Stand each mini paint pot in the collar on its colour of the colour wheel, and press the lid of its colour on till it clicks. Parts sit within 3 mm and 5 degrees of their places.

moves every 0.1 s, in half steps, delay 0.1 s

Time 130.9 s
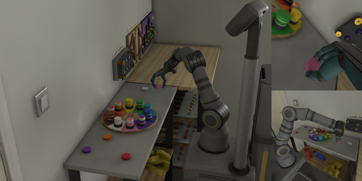C526 R524717704500600501403500524032t513517605i518562605m503562605e562650626

R440498386498482501500t501515496i499488497
R441500388498482501500t501522494i499484496m501492498
R440500389500482500500t502529491i499480494m501490497
R440500389499482498500t503534487i499477492m501488496
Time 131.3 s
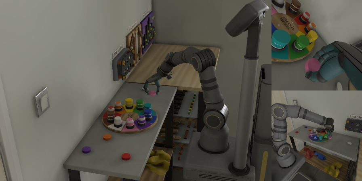C526 R514717684500600500401500513032t512516604i518561605m503562605e570645616

R438498388499482498500
R440498386500482500500t504534487
R441500388500482500500t504533488i499478493
R441500388498482501500t504531489i499479493
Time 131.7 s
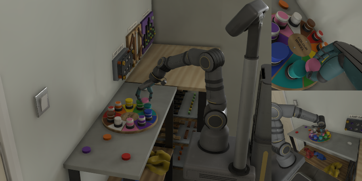C526 R503717664500600500400500503031t512517604i518561605m504562605e577643611

R441500388498482501500t504529490i499481494m500490497
R441500391498482501500t504526492i499483495m500491497
R445504395500484500500t503524493i500484496m500491498
R452506410500486500500t503523494m501492498
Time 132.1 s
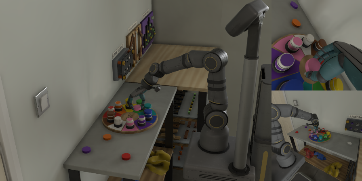C526 R493717644500600500400500492032t512517604i517561605m503562605e580643609

R460510427500488500500i499485496
R473512452t502522494
R486514473497496500500t502521494i499486496m500493498
R494510489t502523494i499485496m500492498
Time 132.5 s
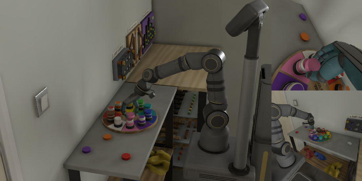C526 R485719630500600501401500484032t513516604i518561605m503562605e577643608

Rt502525493i499483496
Rt502527492i499482495m501491497
hold
Rt502526492
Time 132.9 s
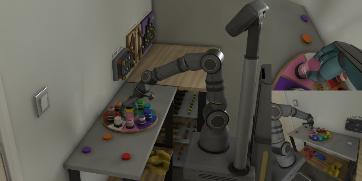C526 R485720629500600500401500484032t513517604i518561605m503562605e576643608

hold
hold
hold
R500500503
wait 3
R498504501
R498506501
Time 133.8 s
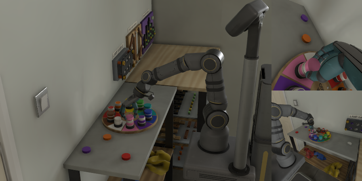C526 R485720629500600500401500484032t513517604i518561605m503561605e576643608

R500510500t502525493i499483495
R500512500500498500500
R500512500
R498512501t502519496i499487497m500494499
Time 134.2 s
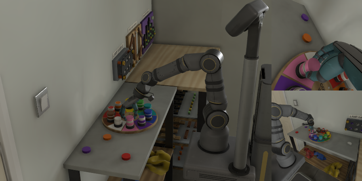C526 R485722629500600500401500483032t513517604i518561605m503561605e575643608

Rt500507499i500496499m500498499
Rt500499500i500501500m500501500
Rt500499500i500502500m500502500
Rt500499500i500502500m500502500
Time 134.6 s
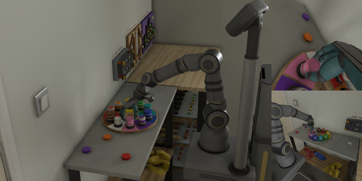C526 R485723629500600500401500483035t513515605i518562605m503562605e575643608

Rt500498500i500502500m500503500
Rt500495500i500505500m500505500
Rt500493500i500507500m500506500
Rt500496500i499505500
hold
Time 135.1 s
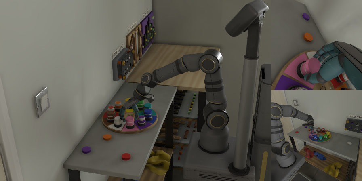C526 R485723629500600500401500483047t512509605i518568605m503568605e574643608

R501496502
R501482502
R501468502t500504500i500497500m500497500
R498470501t500510500i500492500m500492500
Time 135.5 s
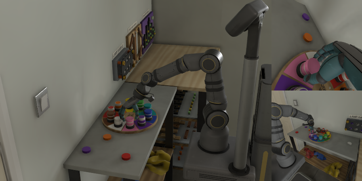C526 R485722629500600500401500483048t512509605i517569605m503570605e575643608

R498484501t500513500i500488500m500488500
R500498503t500512500i500488500m500488500
R501504502t500508500
R501504502501500502500t501510497i500493498m501497499
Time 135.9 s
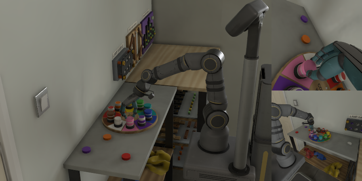C526 R485719629500600500401500483024t513521605i517557605m503558605e577643608

R498506501t500501500i500498500m500499500
R498506501t500501500i500499500
R498508501t501514495i500490497m500494498
R500514500t500500501i500499500m500499500
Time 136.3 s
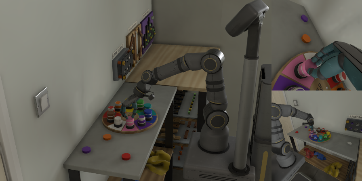C526 R485720629500600500401500483017t513525604i517553605m503556605e576643608

R500522500t500504499i500498500m500499500
R500526500t501510496i500494498m500497499
R500534503500500497500t502520491i499487495m500493498
R498534501t502518492i499489495m500494498
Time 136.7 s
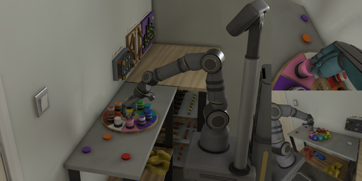C526 R485721629498600500401499483002t513535601i518547603m503551603e576643608

Rt501510496i500493498m500498500
Rt502505498i500496500m500501501
Rt501502500i500498501m500502502
Rt501499501i500500501m500503502
R504526502t501497502i500502502
R504510502t500494503i500504503m500505503
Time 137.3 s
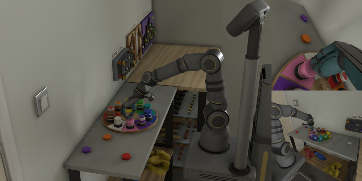C526 R484721629498600500401498483000t513539600i518544602m503546602e575643608

R503492500t500489504i500507503m500507503
R492478494t500481504i500515503m500513503
R476470484t500475503i500521502m500517502
R453472469t500476501i500522501m500519501
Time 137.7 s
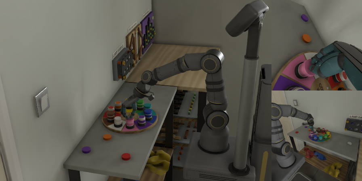C526 R484720629500600500401500483010t513530603i518551604m503553605e576643608

R433482457i500514500m500514500
R417492444
R411500439t500497500
R412514440e428520479
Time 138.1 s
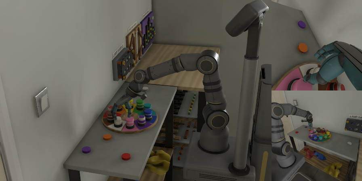C526 R474716622501600501401501483052t513507605i518571605m503572605e570644607

R420528447e428524476
R438540460
R460546473
R481542487
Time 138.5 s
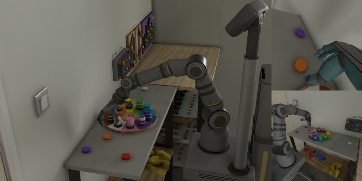C526 R460720612501600501401501483053t513506605i518572605m503572605e557648603

R493532495
R498518501
hold
hold
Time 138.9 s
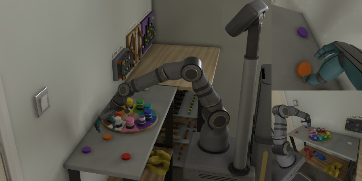C526 R458726610500600500401500483053t513506605i518572605m503572605e554649603

hold
R500518500
R502536499
R502548499
